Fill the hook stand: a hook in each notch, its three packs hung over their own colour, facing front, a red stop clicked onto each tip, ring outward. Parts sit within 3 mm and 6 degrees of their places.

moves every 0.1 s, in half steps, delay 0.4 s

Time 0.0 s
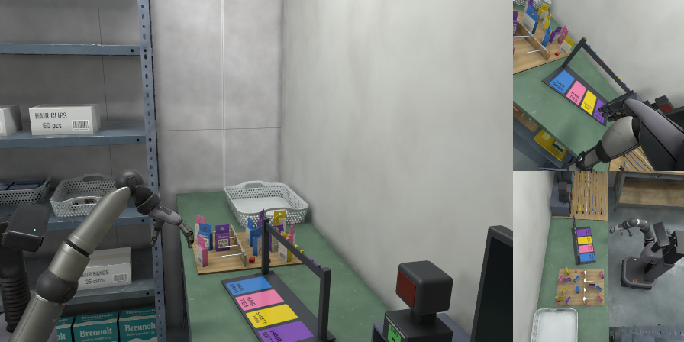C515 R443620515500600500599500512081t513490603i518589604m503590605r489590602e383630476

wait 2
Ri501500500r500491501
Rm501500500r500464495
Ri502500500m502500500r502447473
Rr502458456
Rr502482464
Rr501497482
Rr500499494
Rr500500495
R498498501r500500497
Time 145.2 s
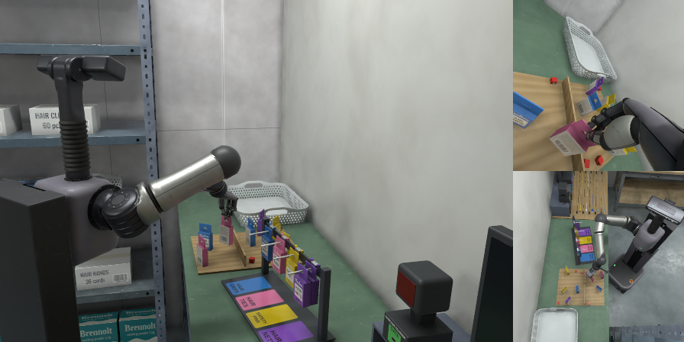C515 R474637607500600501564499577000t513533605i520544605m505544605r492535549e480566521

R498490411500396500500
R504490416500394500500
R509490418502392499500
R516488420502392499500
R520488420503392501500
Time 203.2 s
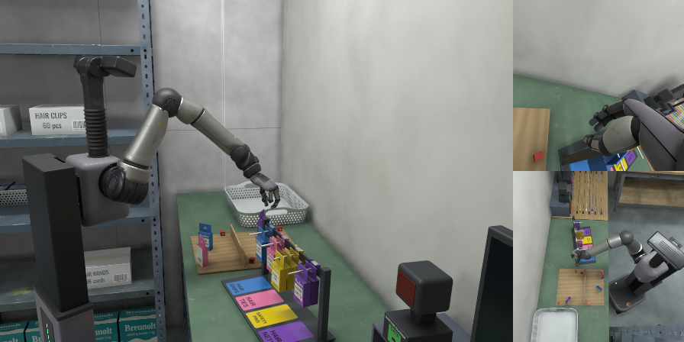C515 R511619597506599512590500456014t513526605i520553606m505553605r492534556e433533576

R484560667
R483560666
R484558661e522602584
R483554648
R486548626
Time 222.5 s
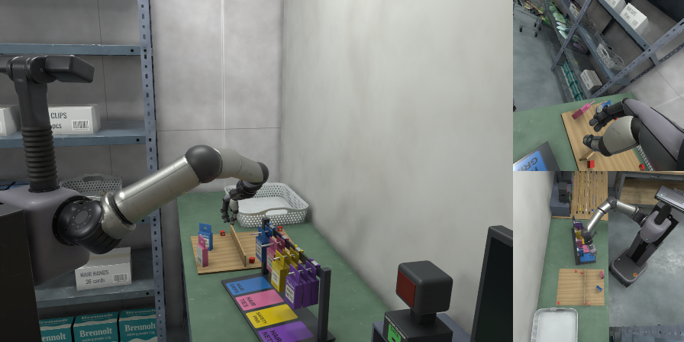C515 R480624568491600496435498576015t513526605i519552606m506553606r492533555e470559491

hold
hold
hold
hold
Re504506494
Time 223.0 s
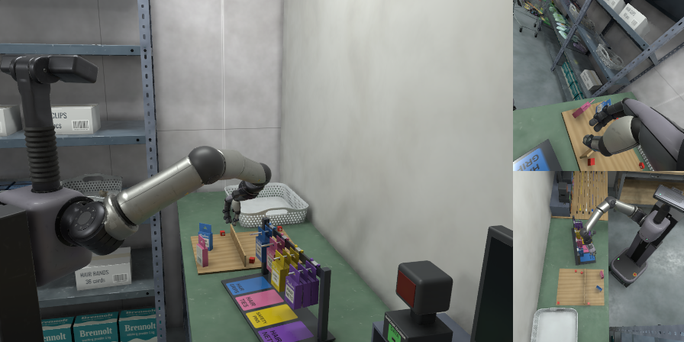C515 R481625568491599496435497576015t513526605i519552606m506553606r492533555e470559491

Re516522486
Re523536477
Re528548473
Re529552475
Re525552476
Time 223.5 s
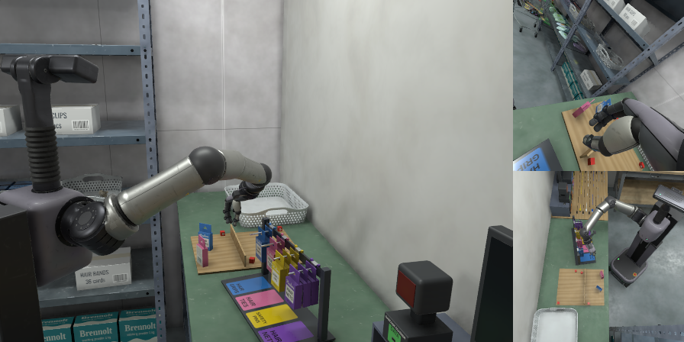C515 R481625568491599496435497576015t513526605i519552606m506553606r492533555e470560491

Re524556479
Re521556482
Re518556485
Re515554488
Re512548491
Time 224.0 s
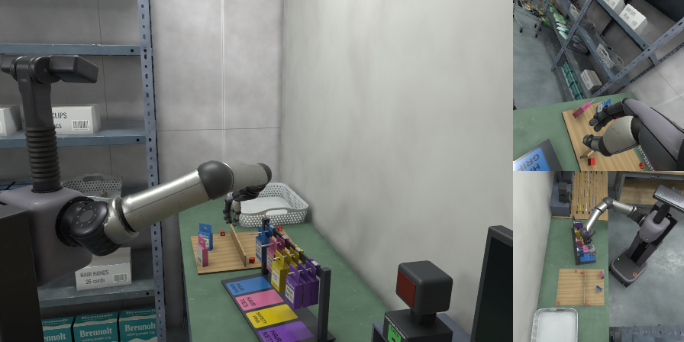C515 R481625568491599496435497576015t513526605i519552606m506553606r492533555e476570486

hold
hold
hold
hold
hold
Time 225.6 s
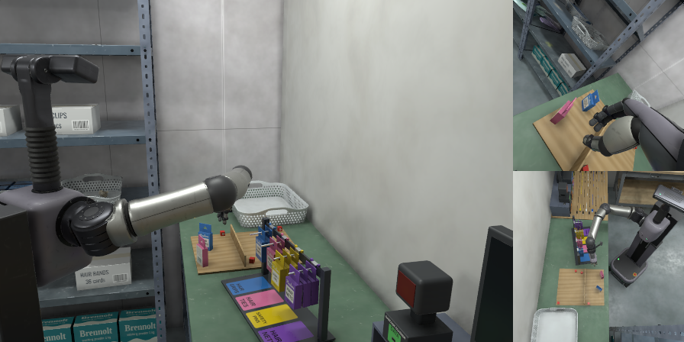C515 R470632591494600498473500596015t513526605i519552606m506553606r492533555e473574500

R443528608504556492500
R459526576502534495500
R474524546
R487520522
R493514509
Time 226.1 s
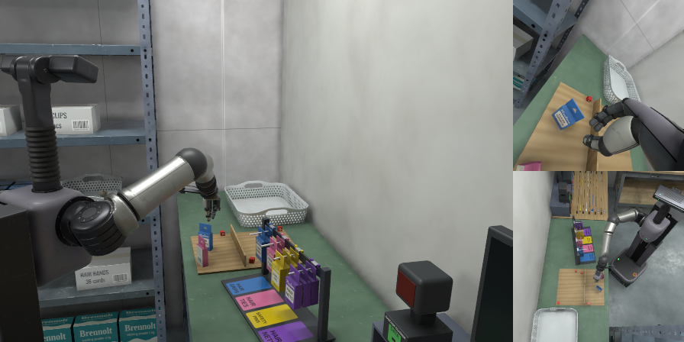C515 R455641619498600499531502595015t513526605i519552606m506553606r492533555e448569530

R496510501
hold
hold
hold
R497498499
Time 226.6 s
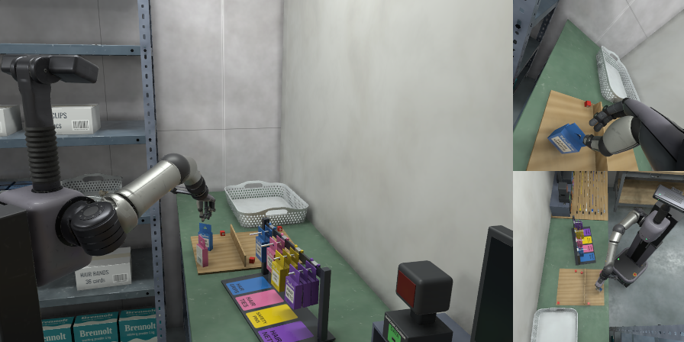C515 R451645628500600499541501591015t513526605i519552606m506553606r492533555e442574536

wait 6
R499510496
R501524496502502499500
R501530496
R499526498
hold
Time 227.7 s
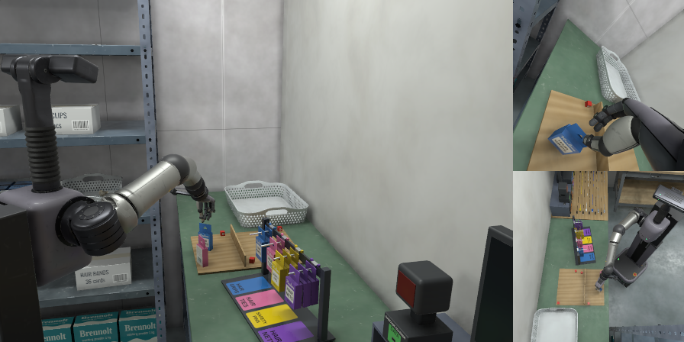C515 R451646628500600500541500591015t513526605i519552606m506553606r492533555e442574536

R497506499
hold
hold
Rt500505500i500495500m500495500
Rt500506500i500494500m500494500
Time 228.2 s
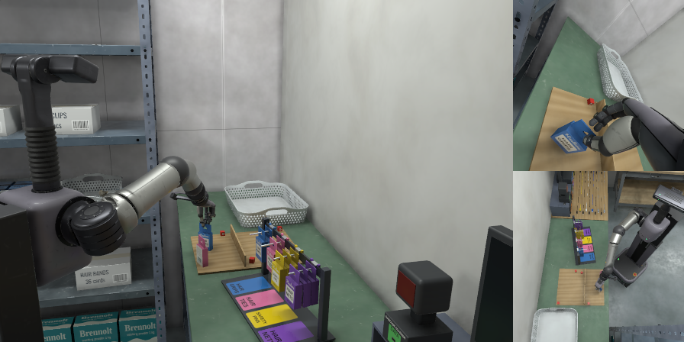C515 R451650627500600500542500591015t513526605i519552606m506553606r492533555e441576537

Rt500506500i500493500m500494500
Rt500506499i500493499m500493499
R499494498t500506499
R502478493t500502499i500498499m499499499
R507456483t501506498i499497499m499498499r500500499
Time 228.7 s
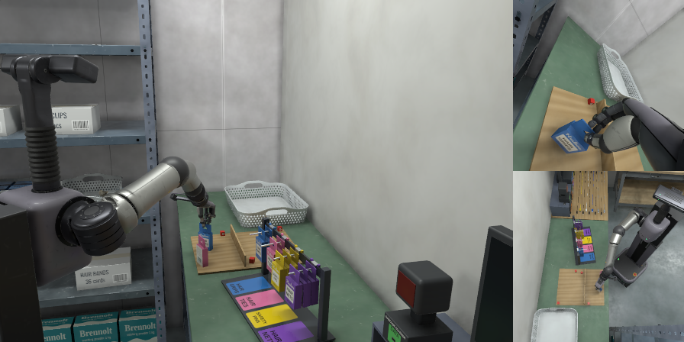C515 R451651627500600500542500591006t513530605i520548606m506548606r492533555e441576537

R524432449t501508497m499497498r500500497e533430456
R543418412i499496499e549402423
R561412380e560390395
R571414360r500500498e560394376
R574422350498508501500i499496498r500500498e549404370
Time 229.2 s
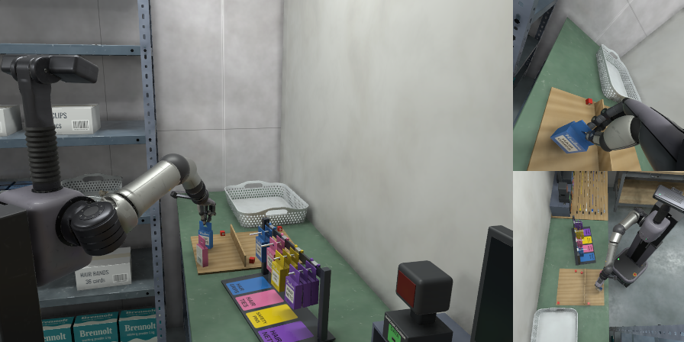C515 R453646625500600500542500591000t513533604i520544606m505545605r492534554e443571534

R576436345498520501500e532414370
R577454343498546501500r500501498e498416388
R580470339498570501500e470420411
R580488339498586501500e452428437
R580500344498590501500e452444456
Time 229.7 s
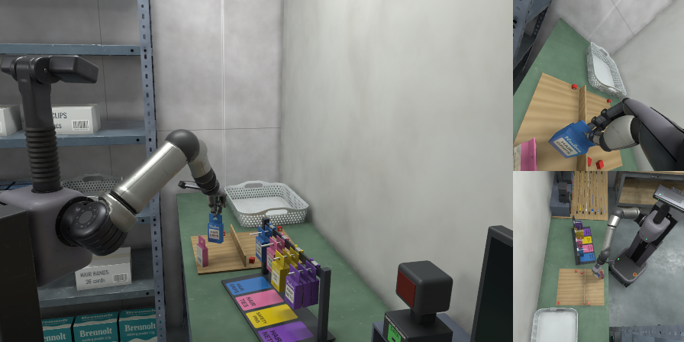C515 R467630599501600501545499589000t513533604i520544605m505544605r492534551e453550511

R574508363500580500500r500501499e461462469
R565510385499566498500e477476477
R553508423499542498500e493490486
R541504455497524499500
R529502481
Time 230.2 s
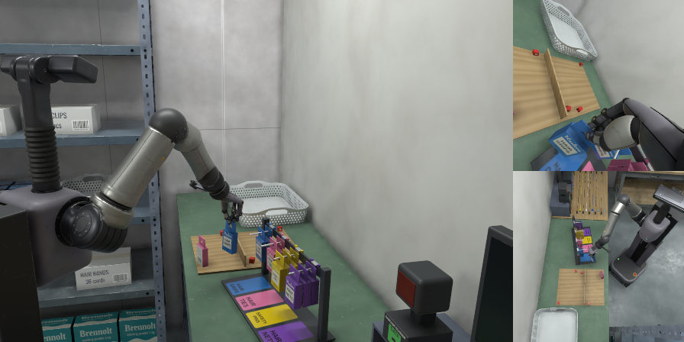C515 R481627571500600501580500560000t513533604i520544605m505544605r492535549e448538499

R519500495
hold
hold
hold
hold
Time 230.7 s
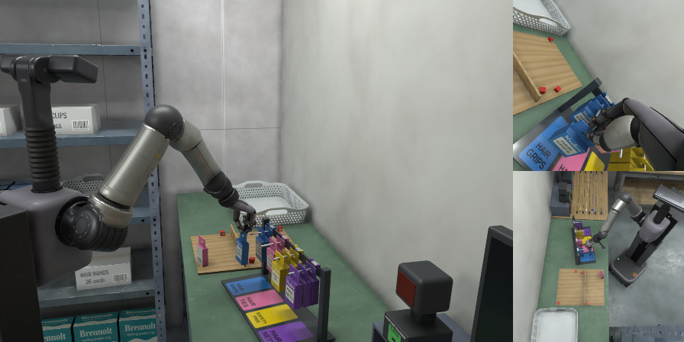C515 R491628558500600500592500539000t513533604i520544605m505544605r492535548e446536496

hold
hold
R497498503
hold
hold
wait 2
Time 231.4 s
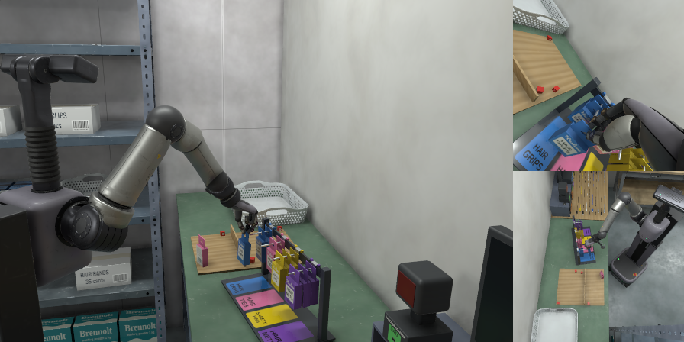C515 R492628558500600500592500538000t513533604i520544605m505544605r492535548e446536496

R501498504504504492500
R507498508506506487500t500506498
R513498512504506488500
R520498514
R528498513
R532498512
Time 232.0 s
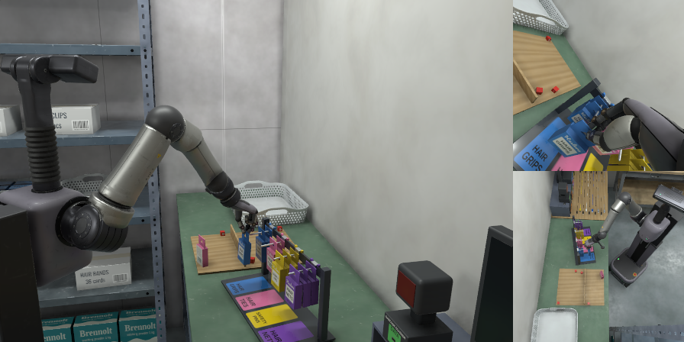C515 R493628559502600501593498538000t513533604i520544605m505544605r492535548e446536496

R527500511
R518502508
R509500507
R503500503
hold
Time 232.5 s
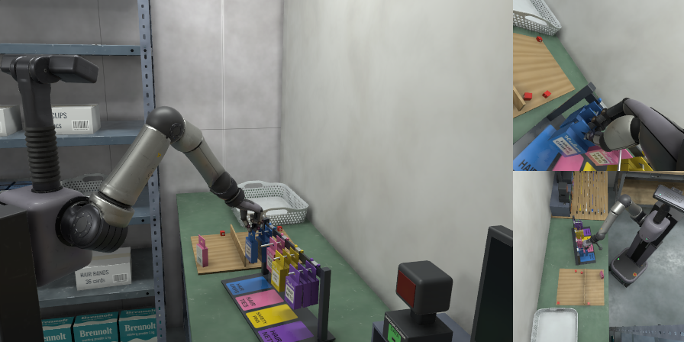C515 R498628561506600502593494536000t512533604i520544605m505544605r492535548e445537500

hold
hold
Rt500498500i500500501m500499500
Rt501499499m500499500
Rt501499499i500499499m500500499
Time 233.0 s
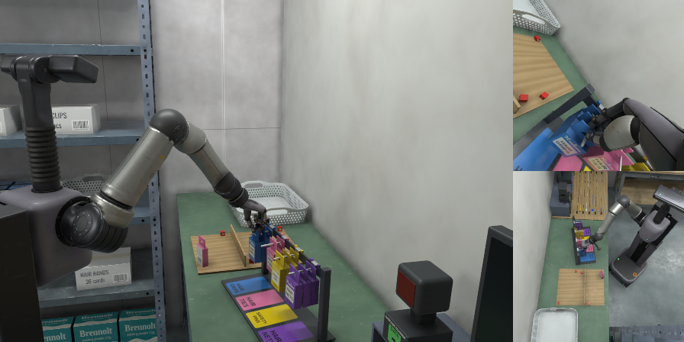C515 R500629562506600502593494536000t512533604i520544605m505544605r492535548e447539501

Rt501499499i500499499
Rt500496500
Rt500495501i500502500m500500501
Rt501497501m500500501
Rt500500501i501503500
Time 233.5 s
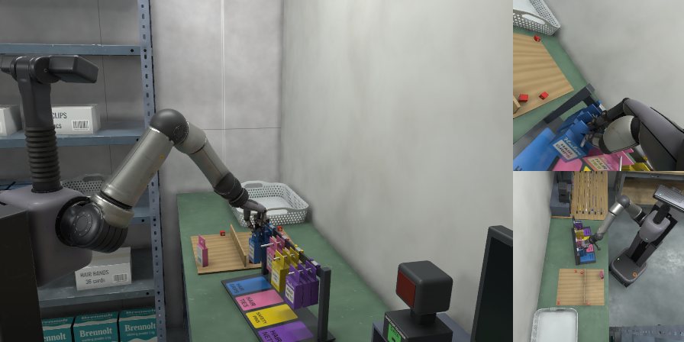C515 R500629562506600502593494536000t513531604i520543606m505544605r492535548e447539501

hold
Rt499502500
hold
hold
hold
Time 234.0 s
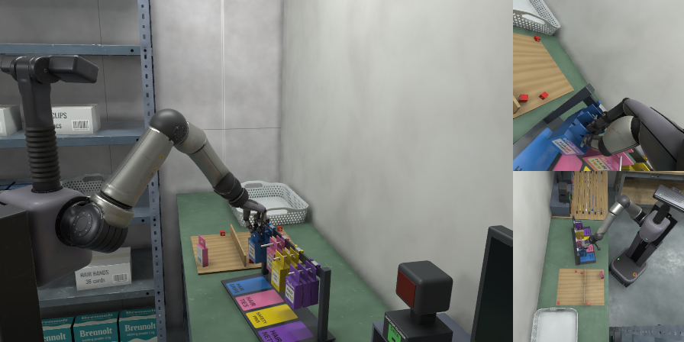C515 R500629562506600502593494536003t513527605i519540605m505545605r492535548e447539501

hold
hold
R491498499498496505500t500499500i501512501m500508500r500499505
R486498497496494512500i501513502
R488500496496494512500i501511501r500499505
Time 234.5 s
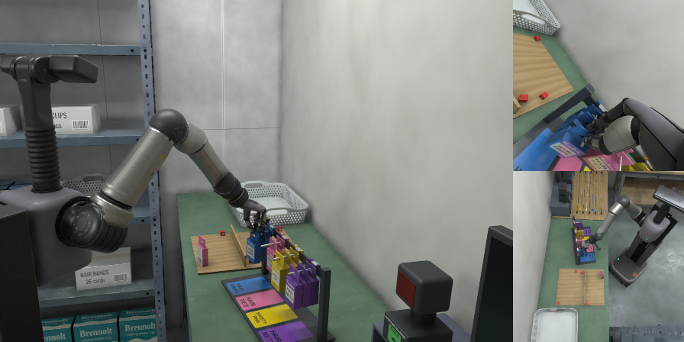C515 R500629562506600502593494536003t512527605i519540605m505545605r492535548e447539501

Ri500504499r500499504
Ri500501499
Rr500500501
hold
hold
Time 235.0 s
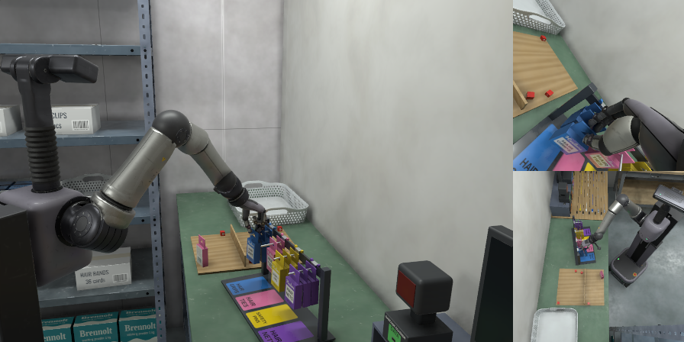C515 R498629562501600500592499538013t512527605i520552606m505552605r492534554e450540498

hold
hold
Rt500505500i500495500m500496500
Rt500506500i500494500m500495500
Rt500506500i500494500m500495500
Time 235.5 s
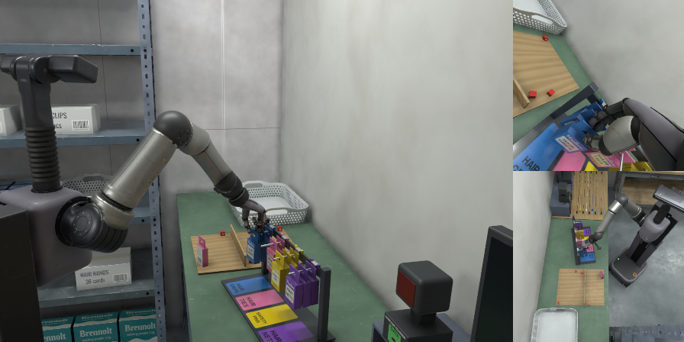C515 R498629562500600500592500539014t512526605i520553606m505552605r492534555e450540498

Rt500506500i500494500m500494500
Rt500506500i500494500m500495500
R496496499t500502499i499498499m500499499
R496492499t501507497i498497498m500498498r500500499
Rt501509496i499498498r500500497
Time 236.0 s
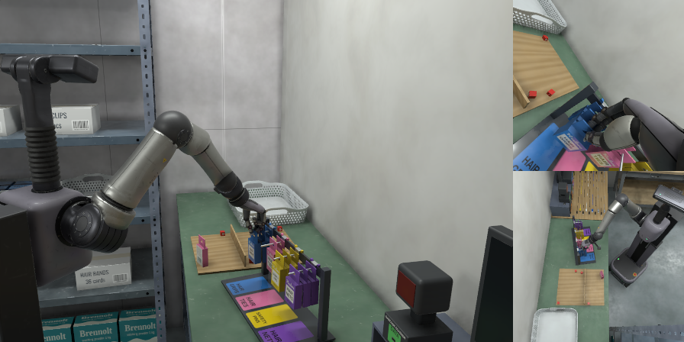C515 R498629562500600500592500539001t512533605i520546606m505547606r492534555e450540498

Rt502511497i500498499m500495498
Rt502510497
Rr500500498
Rm499495498r500500498
hold
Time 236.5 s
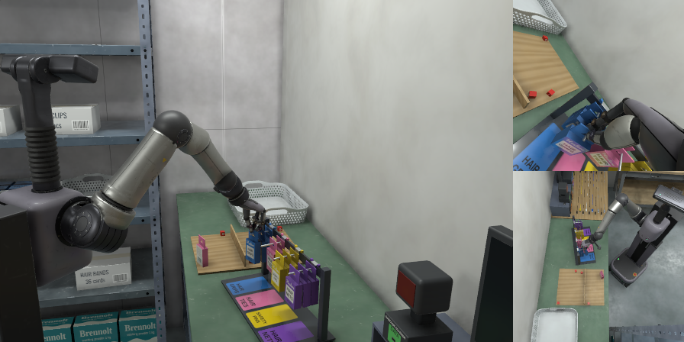C515 R498628562500600500592500539000t512533605i520542606m505546605r492534553e450539498

Rr500500498
hold
R501498502504512499500
R503500503507536495500r500501499
R506500504509544495500e474500539
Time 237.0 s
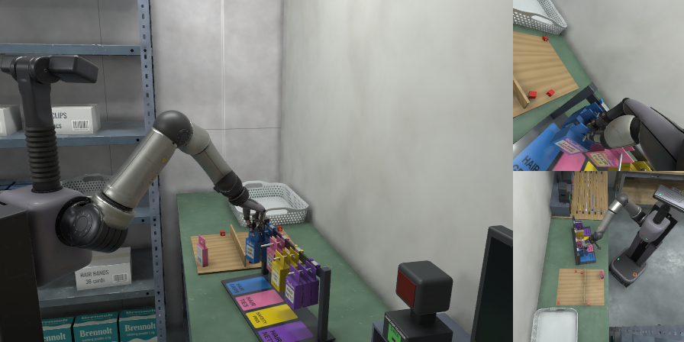C515 R498628562500600500592500539000t512533605i520542605m505545606r492534551e450539497

R504498505507536495500
R503498503
R503498501
hold
hold
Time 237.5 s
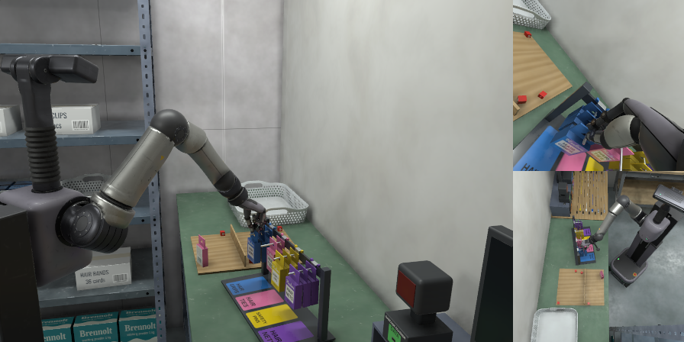C515 R499628562502600504598497521000t512533605i520542605m505545606r492535549e447539502

R498498501
hold
hold
Rt501499500i500500501m500499500
Rm500499500
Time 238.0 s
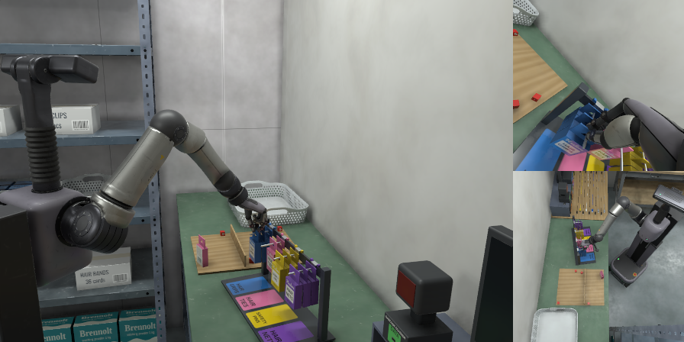C515 R500628563503600504598496517000t512533605i520542605m505545606r492535549e447540503

Rt502499500m500500499
Rt502499500i500499500
Rt502499500
Rt501499500m500500501
Rm500500501
Rt498498500
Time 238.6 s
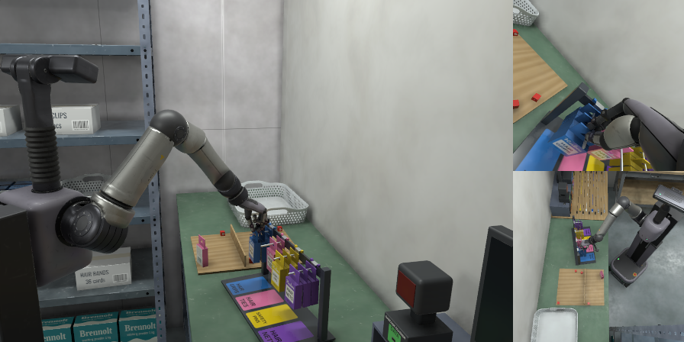C515 R500628562503600504598496517001t512531605i520543606m505545606r492535549e447540503

hold
hold
hold
hold
R494476502t501498499i500510500m500507499r500499505
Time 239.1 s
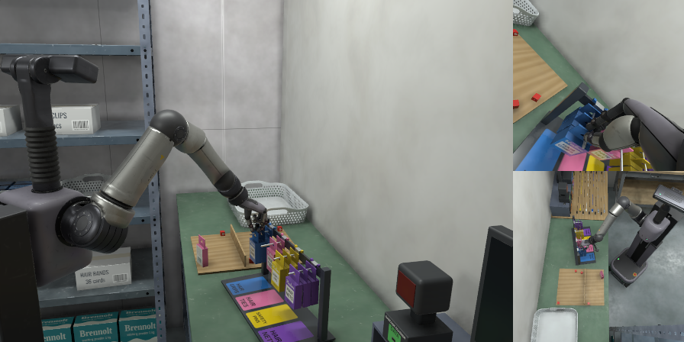C515 R500628562503600504598496517003t513529605i520542606m505546606r492535549e447540503

R489456506500498500500i500507499
R464458524500494500500i500509500r500499505
R433478543498490501500i500505500r500500503e476490511
R399510568498480501500e467500539
R374532588496472501500e462508558
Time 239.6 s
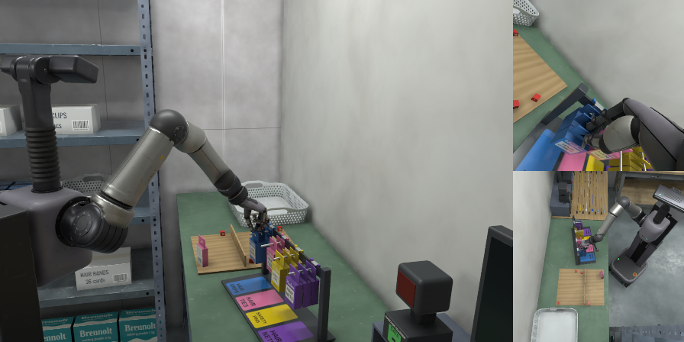C515 R500627563503600504598496518008t512527605i520546606m505549605r492534551e447540503

R361546597496466501500e457518571
R356552601494464502500
R357554598495464504500
R364556594497466503500
R382558581497472503500e461542569
